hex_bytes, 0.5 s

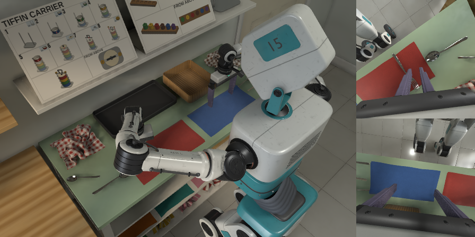R 208 1029 1075, 0 100 0, -76 0 -65, 128. L -160 1093 780, 1 100 0, -96 1 -27, 26. Base. Camera 1942, 0 74 67, 100 0 0

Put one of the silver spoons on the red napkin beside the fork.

8008008008008008000008CF9C08087FA7EEC68C56800800800
